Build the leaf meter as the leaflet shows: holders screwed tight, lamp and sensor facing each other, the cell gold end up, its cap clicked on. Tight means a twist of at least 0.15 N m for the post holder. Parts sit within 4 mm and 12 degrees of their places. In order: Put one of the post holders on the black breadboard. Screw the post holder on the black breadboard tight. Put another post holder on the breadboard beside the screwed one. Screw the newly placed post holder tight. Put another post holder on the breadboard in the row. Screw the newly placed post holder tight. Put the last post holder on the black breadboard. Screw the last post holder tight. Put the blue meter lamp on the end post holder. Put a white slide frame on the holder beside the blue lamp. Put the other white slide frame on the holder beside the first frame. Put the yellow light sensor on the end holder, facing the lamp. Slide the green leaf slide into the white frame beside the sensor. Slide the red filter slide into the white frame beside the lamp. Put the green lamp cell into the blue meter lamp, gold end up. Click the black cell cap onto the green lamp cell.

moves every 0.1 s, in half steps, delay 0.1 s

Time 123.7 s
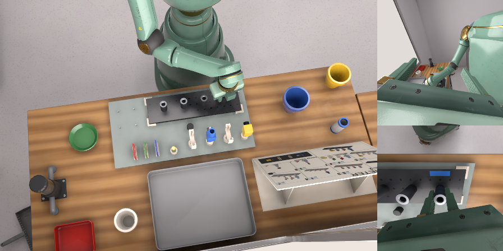C573 R535830380499600501599501516024e472782414 L577711421405507469475542587110e631749497

R498502499500608500514
R498502499499568502512
hold
R500500500500502500500
R499498502500492500500
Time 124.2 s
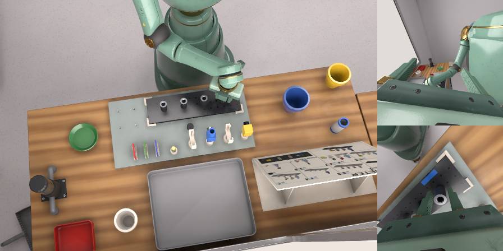C573 R535831380499600500594501465036e476784419 L577711421405507469475542587110e631749497

R499498502500450500500
R500498500501406498500
R500498500501386498500
R500498500500382500500
R502500501500384500500
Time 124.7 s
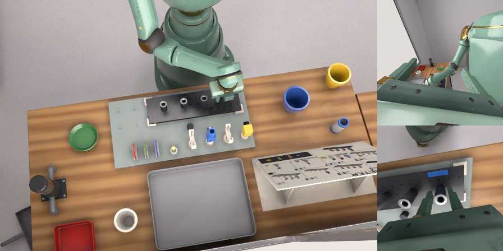C573 R535830380499600500589501545036e471781411 L576711421405507469475542587110e631749497

R502500501502384501500
R499498502502384501500
R497498501503384499500
R500498500501384498500
R500500500500384500500
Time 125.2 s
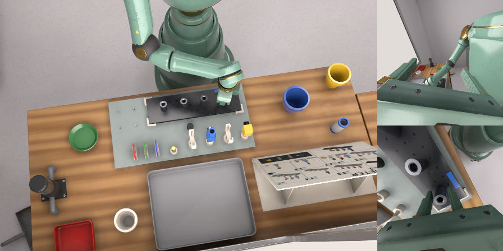C573 R535830380499600500499500600036e467777403 L577711421405507469475542587110e631749497

R500500500500384500500
R500498500500384500500
R499498502502384501500
R500498500502384501500
R500500500501384498500e496492489
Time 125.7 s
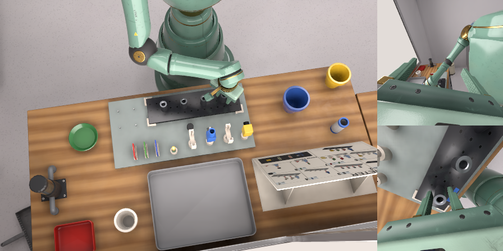C573 R535830380498600500410498543036e466772397 L577711421405507469475542587110e631749497

R500500500501384498500
R499500502500382500500
R499498502500382500500
R500498500501384498500
R500498500501384498500
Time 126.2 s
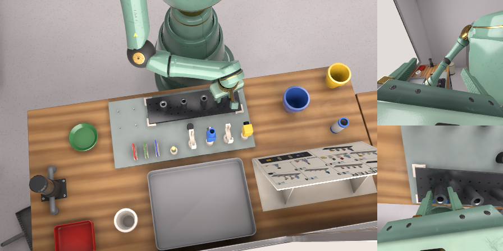C573 R535831380499600500422499437036e465769393 L577711421405507469475542587110e631749497

R500498500500384500500e499494493
R499500502500392500500
R499500502500434500500
R500498500500478500500
hold
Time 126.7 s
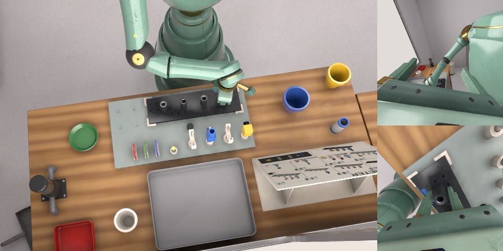C573 R535831380499600500486500401036e464768392 L577711421405507469475542587110e631749497

hold
R500500500500500500464
hold
hold
hold
R499498502500508500500
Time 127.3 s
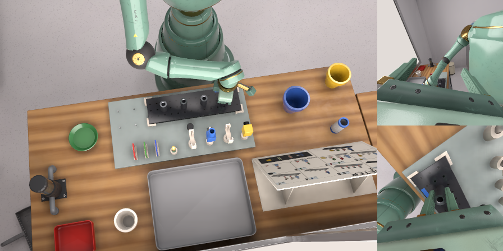C573 R535831380499600500486500401024e465768392 L577711421405507469475542587110e631749497

R499498502500548500500
R499498502500592500500
R499500502500610500500
R499500502500612500500e502512514
R499500502500612500500
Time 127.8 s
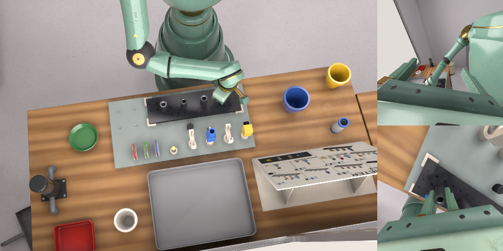C573 R535831380499600500426499433024e465770394 L577711421405507469475542587110e631749497

R499500502500614500500
R499500502500614500500
R499500502500612500500
R499500502500612500500e505516518
R500500500499614502500
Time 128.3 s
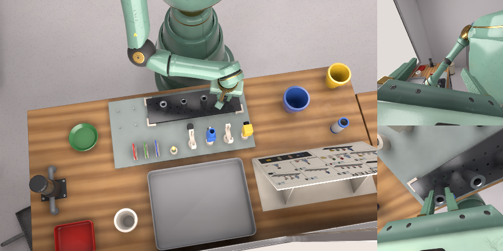C573 R535831380499600501406499534024e465773397 L577711421405507469475542587110e631749497

R500500500499614502500
R500500500500614500500
R500500500499614502500
R500500500499612502500e509516524
R500500500500612500500
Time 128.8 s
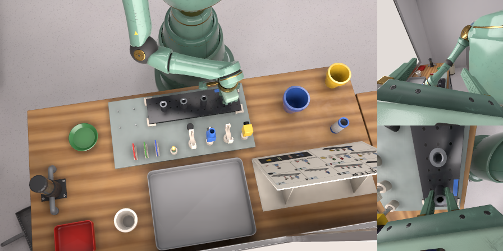C573 R535831380499600500487499599024e467777403 L576711421405507469475542587110e631749497

R500500500500614500500
R498500499500614500500
R498500499499614502500
R498500499499614502500
R498500499500612500500e520518536
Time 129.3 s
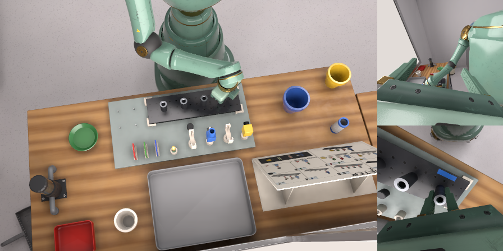C573 R535831380499600500582500558024e470781410 L577711421405507469475542587110e631749497

R498500499500612500500
R498500499499608502500
R498500499499576502500
R497500501500542500500
R497500501500518500500
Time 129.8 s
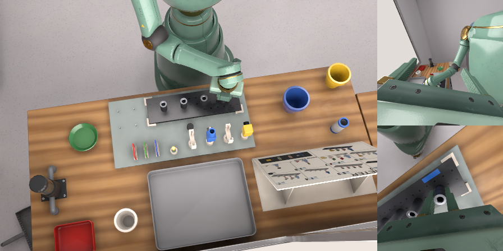C573 R535831380499600501597501474024e475784418 L577711421405507469475542587110e631749497

hold
hold
hold
R497500501499502502514
hold
hold
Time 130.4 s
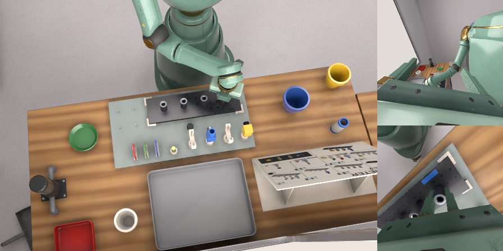C573 R535831380499600500596501471030e475784418 L577711421405507469475542587110e631749497

hold
R502500501
hold
hold
hold
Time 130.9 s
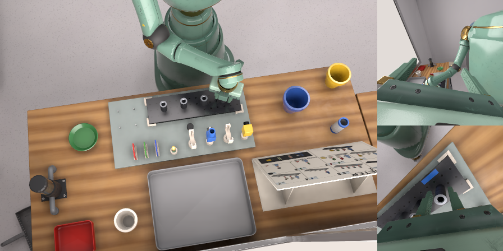C573 R535831380499600500595501470038e475784418 L577711421405507469475542587110e631749497

R499484502
R499466502
R500452500
R498442499500498500500
R497438496500490500500
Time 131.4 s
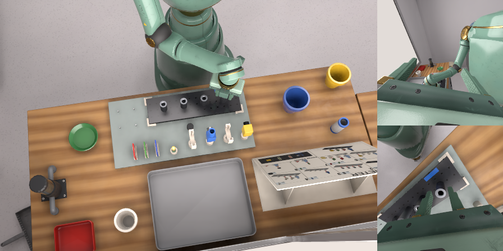C573 R535823380499600500595501470038e477784419 L577711421405507469475542587110e631749497

R497440492497482501500e524494500
R498438486495472502500e483480443
R494436475494446504500e443456387
R486442465492422507503e435436374
R483454461491410509500e447434397
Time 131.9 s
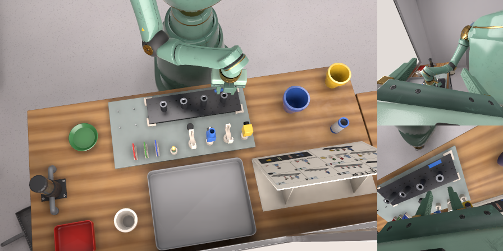C573 R534804374498600494599503512038e472776402 L576711421405507469475542587110e631749497

R483468461493408510500e458438420
R485478462494408513500e464440436
R484484459493408514500e475458459
R484490459493412514500e487484485
R488494464492418516500
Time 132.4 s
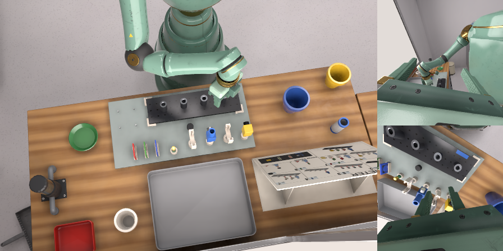C573 R530799364496599485560515579041e464764388 L577711421405507469475542587110e631749498

R490496471493432514500
R491498476494442513500
R490500471495436515500
R488500465492424521500
R487498463493416525500
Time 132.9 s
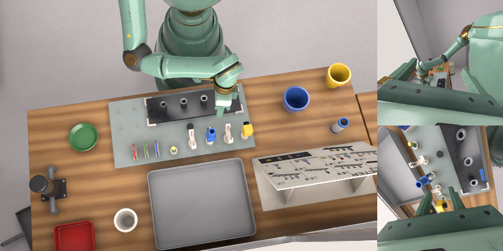C573 R527798354494597475488524596041e463763387 L577711421405507469475542587110e631749497

R486498460493412528503
R486500460493412530500
R486502460494412532500e488492492
R486502460495412533500
R487502463495418533500
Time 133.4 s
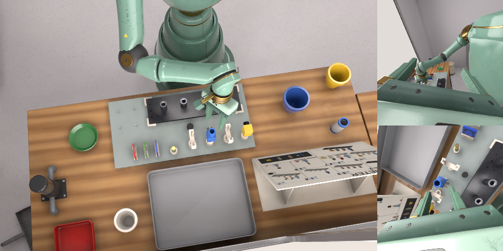C573 R523799343492593464415512551044e459760385 L577711421405507469475542587110e631749497

R491504472496438527500
R493506481496458518500
R495504491498478508500
R498502499
hold
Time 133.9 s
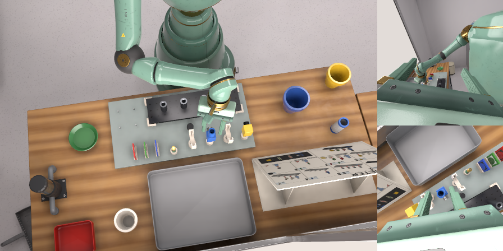C573 R521800338492591460402499519044e458758383 L577711421405507469475542587110e631749497

hold
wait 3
R500512500
R502526501
R502534501
R500538500
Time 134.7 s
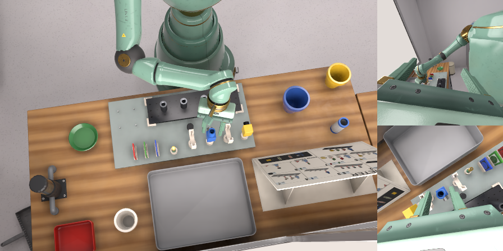C573 R522805338492591460402499519044e458759384 L577711421405507469475542587110e631749497

R500536500
R499528502
R499514502
hold
R500500500
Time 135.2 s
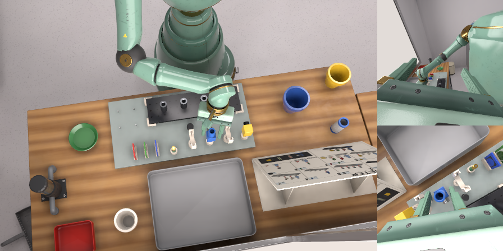C573 R522811338492591460402499519044e458761385 L577711421405507469475542587110e631749497

R499500502500500500460
R499500502500500500460
R500498500500500500468
hold
hold
hold
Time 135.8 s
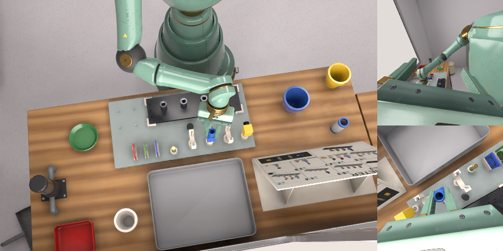C573 R522811338492591460402499519022e458761385 L577711421405507469475542587110e631749497

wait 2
R499484502
R499466502
R500450504500498500500
R504438511502490501500
R512432530507466503500
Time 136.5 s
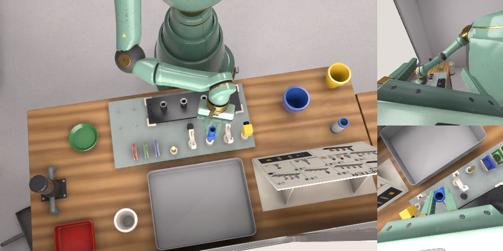C573 R522803339493591460401500517022e457758384 L577711421405507469475542587110e631749497

R519438553514444504500
R524456567515428505500
R525474569514424502500
R522488561511434501500
R517496548505446498500
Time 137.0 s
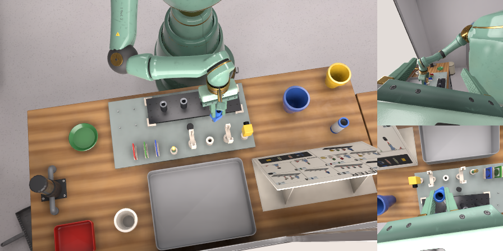C573 R527791354510595471408498461022e452755382 L577711421405507469475542587110e631749497

R514498540504456497500e490512511
R514498540502458496500
R517500552501444494500
R521502563497432492500
R525502565494428488500
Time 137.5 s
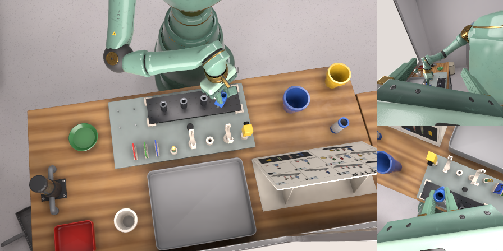C573 R531791365523595481433502426022e449757384 L577711421405507469475542587110e631749497

R522504561493434488500
R515504547494450490500
R509502528496470494500e494514513
R505502513497486496500
R502504505
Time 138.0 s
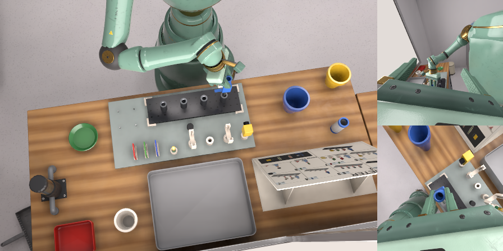C573 R537792379540591493480501402022e445762389 L577711421405507469475542587110e631749497

hold
R498502499
hold
hold
hold
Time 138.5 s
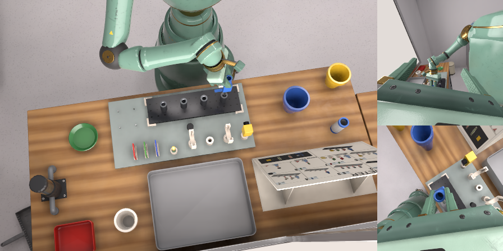C573 R537793379540591492481500402022e445763389 L577711421405507469475542587110e631749497

R499500502
hold
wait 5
R500506500
R498514499
R498516499
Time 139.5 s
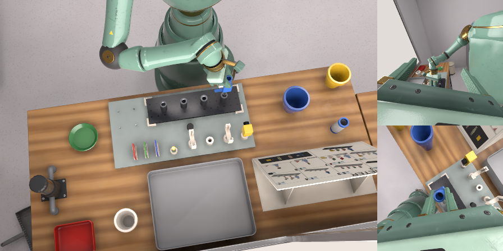C573 R537794379540591492481500402022e445763390 L577711421405507469475542587110e631749497

R500514500
R499508502500498500500
hold
hold
R500510500
